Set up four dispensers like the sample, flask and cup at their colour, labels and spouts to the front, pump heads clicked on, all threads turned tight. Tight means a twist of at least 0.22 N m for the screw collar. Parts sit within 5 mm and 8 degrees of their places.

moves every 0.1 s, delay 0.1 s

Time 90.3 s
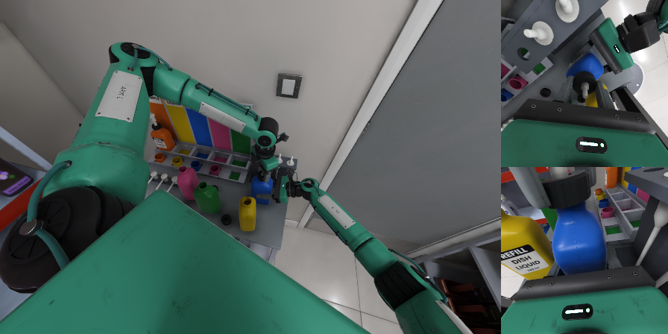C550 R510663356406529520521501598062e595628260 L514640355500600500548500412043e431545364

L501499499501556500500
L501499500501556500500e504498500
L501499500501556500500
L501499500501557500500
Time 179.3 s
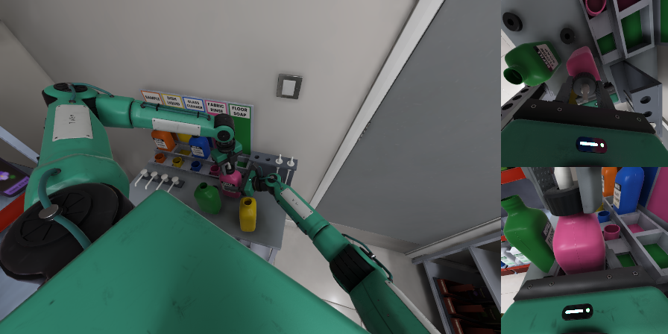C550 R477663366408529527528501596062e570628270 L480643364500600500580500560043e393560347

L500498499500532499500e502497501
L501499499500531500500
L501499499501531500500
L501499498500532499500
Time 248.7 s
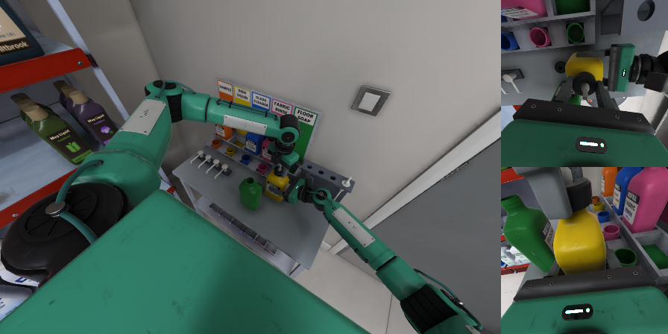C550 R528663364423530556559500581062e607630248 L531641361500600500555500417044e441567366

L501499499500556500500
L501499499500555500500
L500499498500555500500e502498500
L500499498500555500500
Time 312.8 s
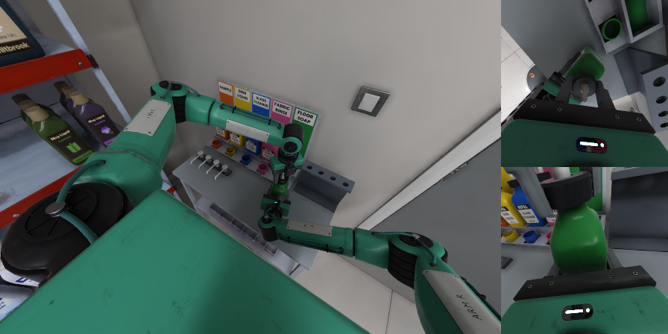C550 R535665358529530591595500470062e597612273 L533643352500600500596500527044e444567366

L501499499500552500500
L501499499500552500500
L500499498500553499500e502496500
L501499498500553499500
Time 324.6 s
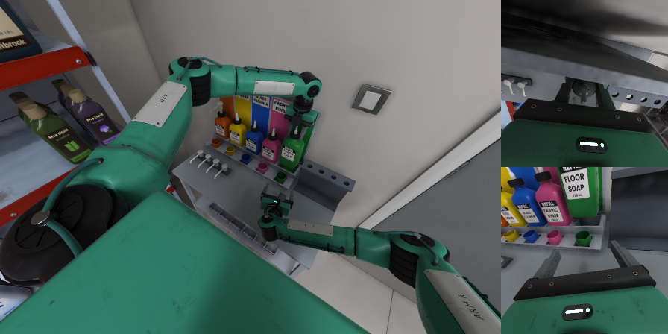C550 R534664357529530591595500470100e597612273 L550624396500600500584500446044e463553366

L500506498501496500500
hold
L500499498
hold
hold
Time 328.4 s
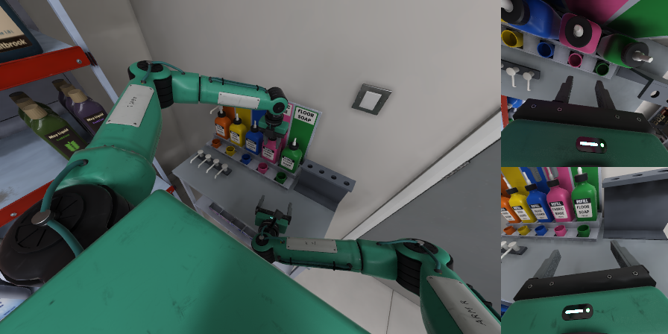C550 R528657338529530591595500470100e600614270 L522634393503600506590500456044e434554365

L447517510501498500500
L446519512501498499500
L448518515
L448518516501499500500
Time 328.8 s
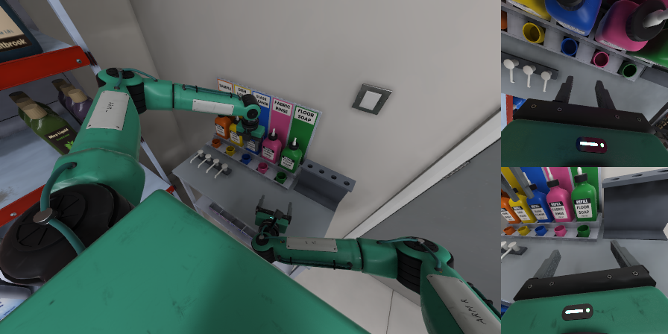C550 R529657339529529591595500470100e600613270 L500642397504600508591500458044e416558360

L449517518502498500500
L449517518e474504486
L449517519501498500500e478503487
L449517519501498500500e481505488
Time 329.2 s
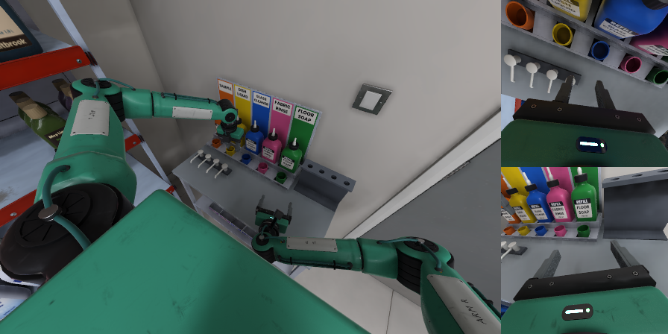C550 R529657339529529591595500470100e600613270 L478650404504599509592500460044e403561353

L450517519502498500500e482505488
L449517519502498499500e484503489
L449517519
L450516519502499500500
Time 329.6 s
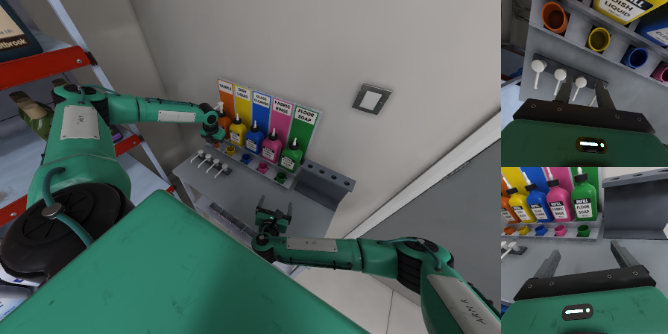C550 R529657339529529591595500470100e600614270 L459657412504599511593500462044e394562348

L452516518502498500500
L458514515
L467510512501499500500
L479506508501499500500
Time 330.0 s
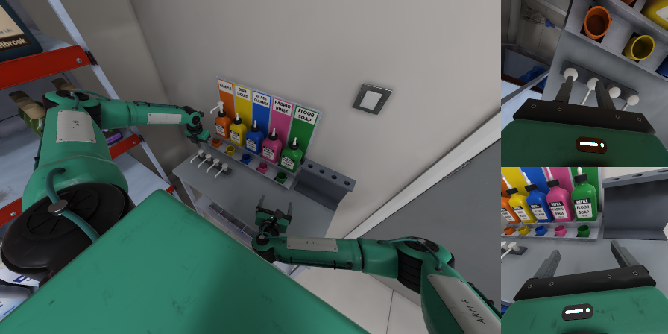C550 R529657339529529591595500470100e600613270 L437665420505599513593500464044e391564345

L491502503
hold
hold
hold
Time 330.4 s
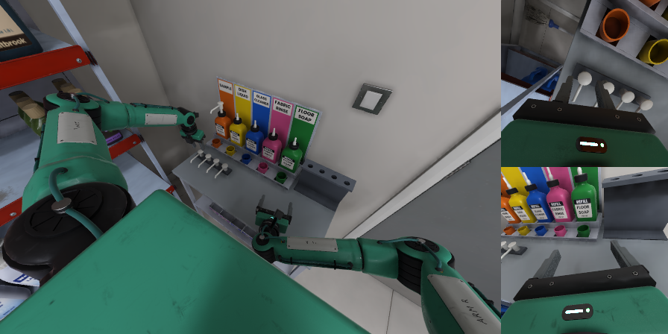C550 R529657338529529591595500470100e600613270 L431667423505599513594500465044e390565344

hold
L502508499
L503517500501500500500
L503520500
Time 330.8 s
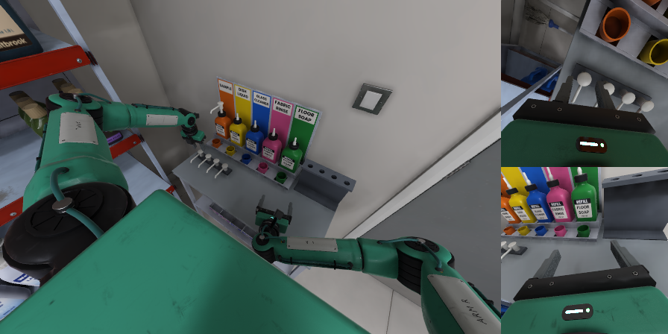C550 R529657339529529591595500470100e600613270 L431668423505599514594500465044e391566345

L501516499e511506508
L501512499
L501508499
L500504498
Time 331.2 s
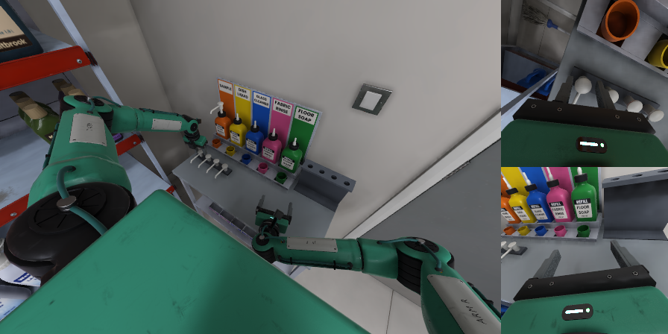C550 R529657338529529591595500470100e600613270 L432676423505599514594500465044e394568347

hold
hold
L500498499500500500477
hold
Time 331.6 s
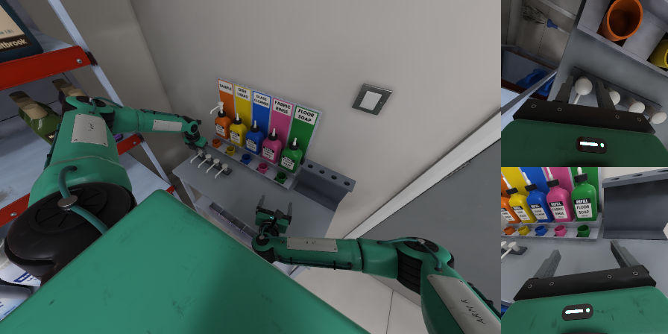C550 R529657338529529591595500470100e600614270 L432677423505599514594500465041e395569347

hold
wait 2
L501497498
L501493498
L502479499
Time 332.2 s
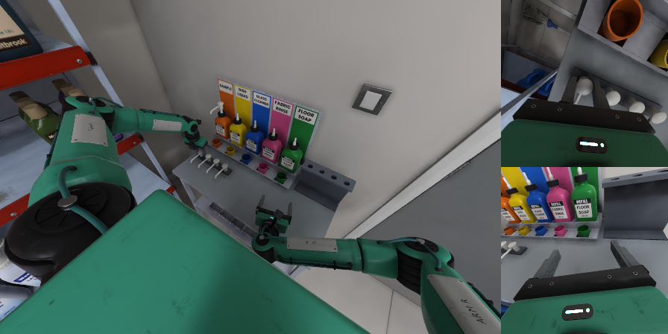C550 R529657338529529591595500470100e600614270 L432677423505599514594500465030e395569347

L504463500
L512452504
L521450507
L531454512e512488510
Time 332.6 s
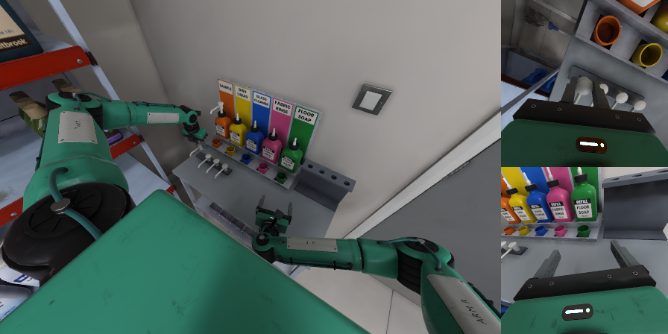C550 R529657339529529591595500470100e600614270 L435662425506599514594500465030e391565345

L538459515
L541461516
L542462515
L542462516
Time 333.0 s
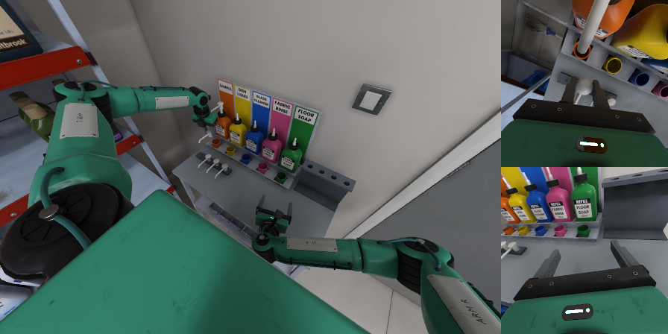C550 R529658338529529591595500470100e600614270 L451646431505599514594500465030e397561350

L542462516
L542462516e536488518
L542462516
L541463515
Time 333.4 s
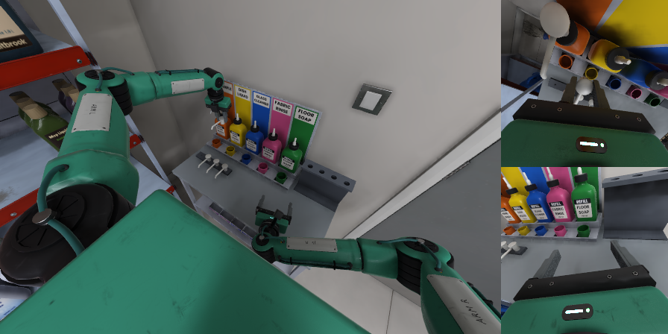C550 R529658338529529591595500470100e600614270 L468630438505599514594500465030e409557357

L538466513
R500499499 L530472511
L521479507
L512488503501501500500
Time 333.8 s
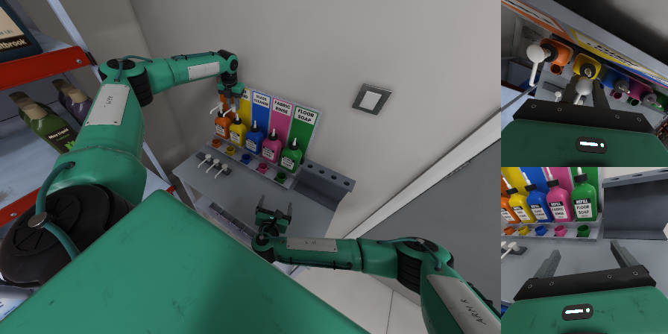C550 R529658338529529591595500470100e600614270 L482618444505599514594500465030e422552362

L506494501
hold
hold
L500498498
hold
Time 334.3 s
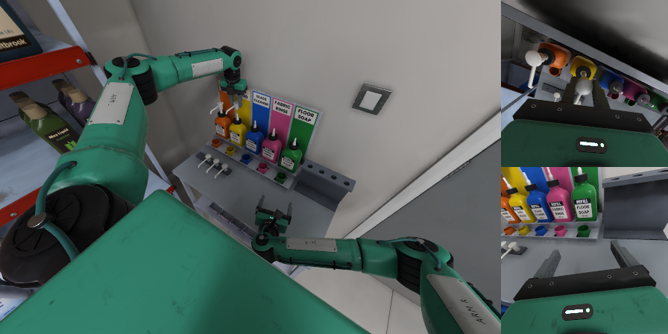C550 R529658338529529591595500470100e600614270 L484616445506599514593500464030e426552363

L500498498
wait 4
L500498498
hold
hold
L500506497499499500500
L501514497498498499500
L501515497499498499500
L501511498
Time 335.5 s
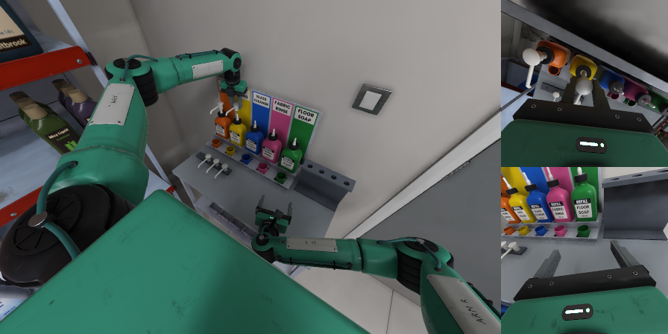C550 R529657339529529591595500470100e600614270 L484619445506599513594499466030e426553363

L500505498
L500503499
L501502500
L501502500e507501502
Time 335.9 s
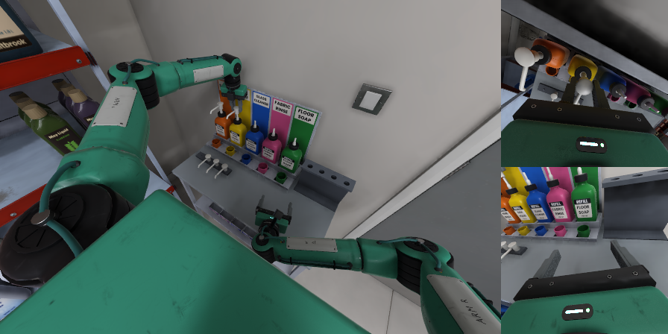C550 R529657338529529591595500470100e600614270 L484622445506599513594498466030e426555363

L501503499e507499502
L500503498
L500503498
hold
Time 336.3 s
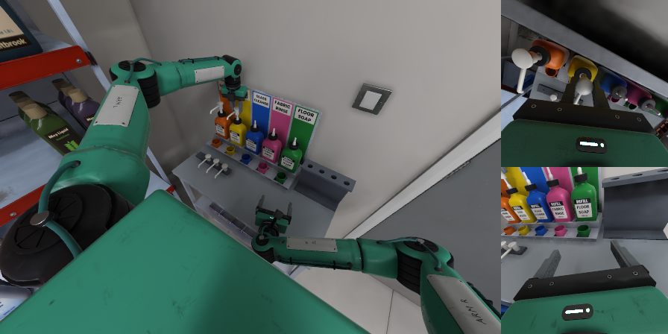C550 R529657338529529591595500470100e600614270 L485624445506599513594498467030e427554363

hold
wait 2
L500506498
L500509498
L500511498
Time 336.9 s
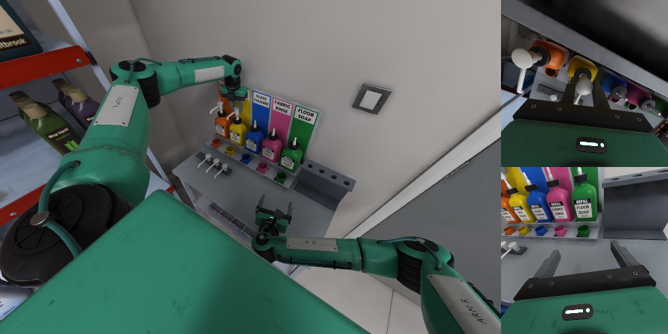C550 R529657339529529591595500470100e600613271 L485624446506599513594498467030e427554364

L500512498
L500514498
L500516498
L500518498
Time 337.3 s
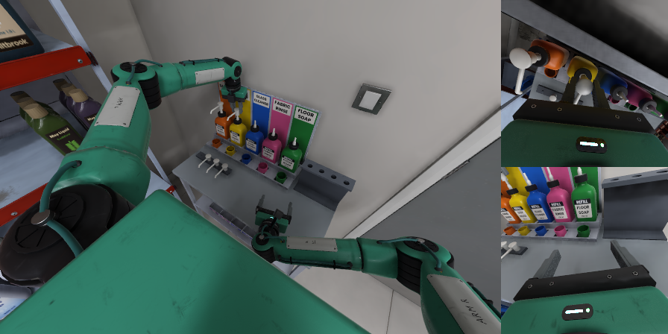C549 R529657339529529591595500470100e600614271 L485625446507599514594498467030e428555365

L500519498
hold
L500515498
L500509498
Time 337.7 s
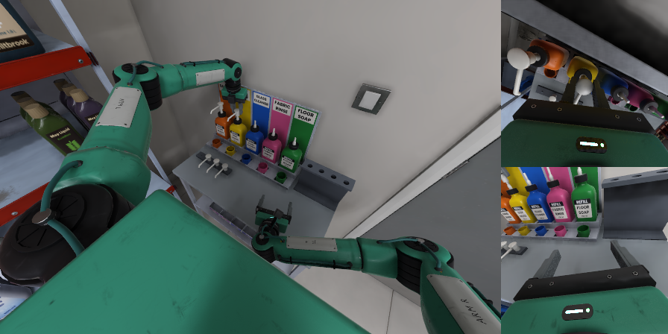C549 R529657339529529591595500470100e600614272 L485626447507599514594498467030e428556365

L500503498
L500499498
L500496497
L500495497
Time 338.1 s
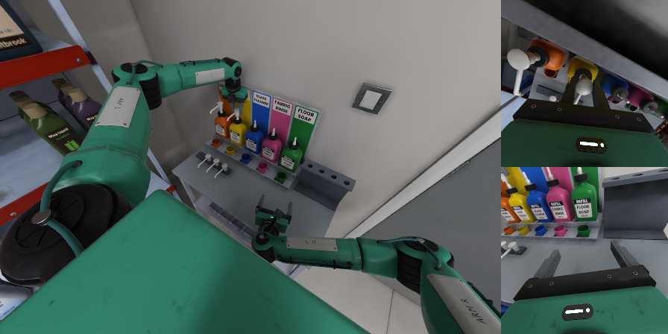C550 R529657339529530591595500470100e600613271 L485625446506599513594498467030e428555364

hold
hold
L500497498
hold
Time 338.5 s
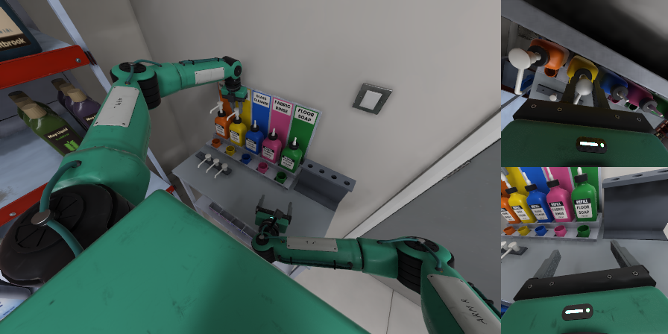C550 R529657338529529591595500470100e600613270 L485625445506599513594498466030e427555363

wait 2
L500500499
L500502499500500500522
L501502499
hold
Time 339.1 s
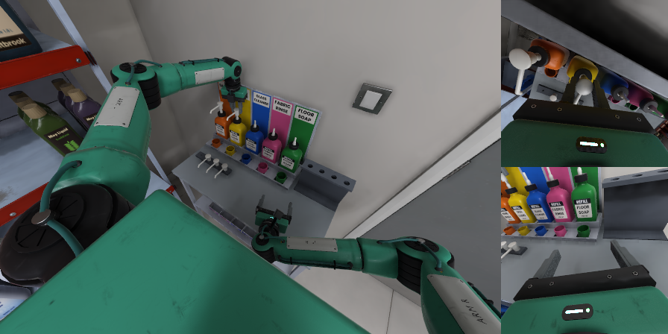C550 R529657338529529591595500470100e600613270 L484625445506599513594498467030e427555363

hold
hold
L499497498
L499494498
L499483497
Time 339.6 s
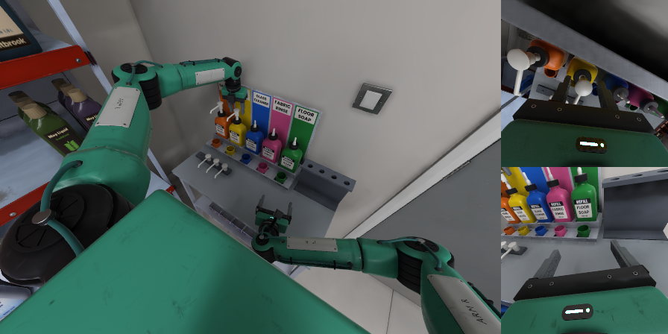C550 R529657338529529591595500470100e600613270 L484625445506599513594498466052e427555363

L497473494
L493476486e487488496
L488488479500500500492
L482502469
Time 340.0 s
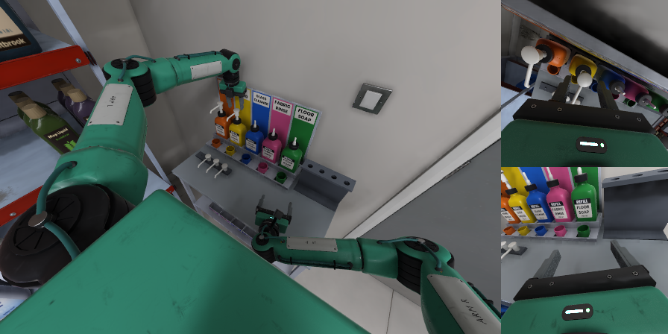C550 R529657338529529591595500470100e600613270 L484618444506599513594498466052e423552362

L476511462
L473516457
L472517455500500501500e458505478
L469517456e461503477
